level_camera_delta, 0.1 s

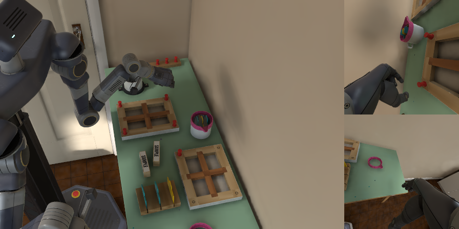R -161 980 363, -4 98 17, 91 11 -41, 96, tips 15 -12 123, 21 106 124, 4 106 125, -13 107 122, -28 104 102. L -7 1051 1152, 19 82 54, -95 2 31, 16, tips 15 -25 124, 15 -69 125, 6 -44 74, -10 -40 66, -22 -39 60. Base. Camera 1163, 1 73 68, 100 -2 0

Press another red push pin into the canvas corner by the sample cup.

R500500500500500500500 L491499553500494501499t500500500i500500500m500500500r500500500l500500499
